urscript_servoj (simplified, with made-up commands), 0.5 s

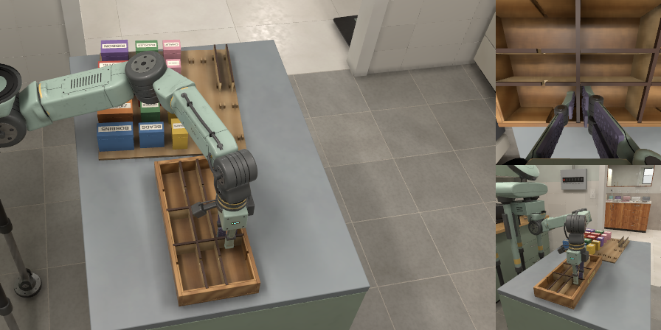R joints -2 105 88 76 -105 -96 -75, 699 -359 921, 0 0 -100, 1 100 0, 13. Torso joints 607. Base. Camera 462 -1129 2136, 21 61 -76, 97 -23 8
servoj([-0.0373, 1.8410, 1.5353, 1.3291, -1.8276, -1.6677, -1.3030])
rq_move(228)
set_torso([0.607])
set_base([0.000, 0.000, 0.0000])

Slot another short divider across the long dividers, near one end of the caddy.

servoj([-0.0330, 1.8566, 1.5183, 1.3105, -1.8368, -1.6920, -1.2982])
rq_move(218)
